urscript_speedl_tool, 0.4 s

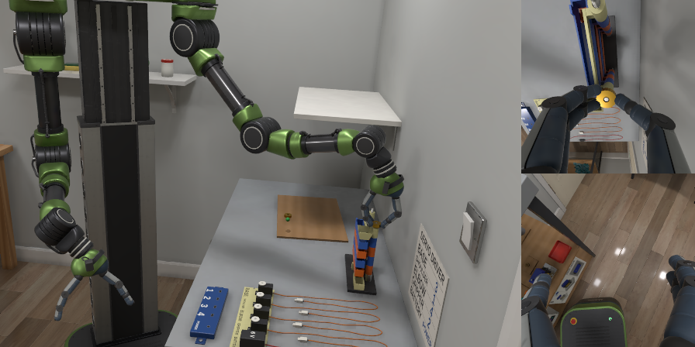R -380 747 1024, 21 87 -45, -90 0 -43, 126, tips 0 -88 137, 12 87 139, -12 87 139. L 361 554 1224, -8 100 2, 94 8 -32, 18, tips 0 17 144, 12 -17 146, -12 -17 146. Base. Camera 1556, 2 33 94, 100 -5 0

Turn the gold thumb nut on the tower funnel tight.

speedl(in_tool([0.000, 0.000, 0.000, 0.00, 0.00, 0.00]), a=5) # right
rq_move(0) # right
set_thumb([0.000, 0.000, 0.000]) # right
set_index([0.000, 0.000, 0.000]) # right
set_middle([0.000, 0.000, 0.000]) # right
speedl(in_tool([0.002, -0.003, -0.001, 0.00, -0.11, -1.20]), a=5) # left
rq_move(203) # left
set_thumb([0.000, 0.021, 0.004]) # left
set_index([0.000, -0.017, 0.003]) # left
set_middle([0.000, -0.017, 0.003]) # left
set_base([0.000, 0.000, 0.000])
